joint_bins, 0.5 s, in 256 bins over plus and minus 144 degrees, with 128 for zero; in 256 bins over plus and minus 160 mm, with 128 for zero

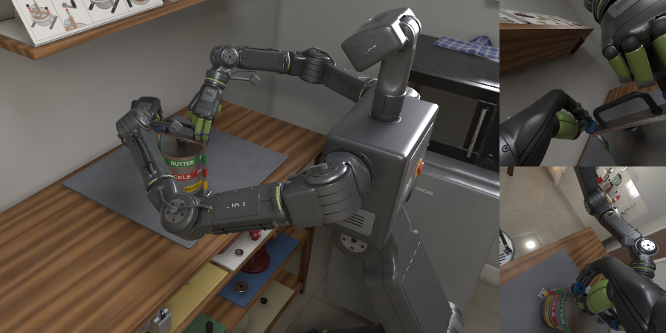R joints 88 27 -77 83 109 -71 -53, 506 -15 219, 17 4 -98, -25 97 -1, 19, tips 15 30 124, 24 65 125, 6 63 125, -10 41 57, -21 41 52. L joints 64 21 -45 67 94 -48 -42, 655 16 225, 28 -50 -82, -40 71 -58, 0, tips 15 -47 122, 24 -51 126, 7 -51 126, -10 -41 61, -21 -40 56. Torso joints 442. Base. Camera -190 975 933, 40 -73 -56, -86 -51 5

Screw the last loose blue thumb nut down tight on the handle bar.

133 131 121 139 112 137 164 15 126 112 133 129 137 130 128 136 131 128 128 128 128 128 128 128 128 128 128 128 128 128 0 127 129 129 128 127 129 128 128 129 128 128 129 128 128 128 128 128 128 128
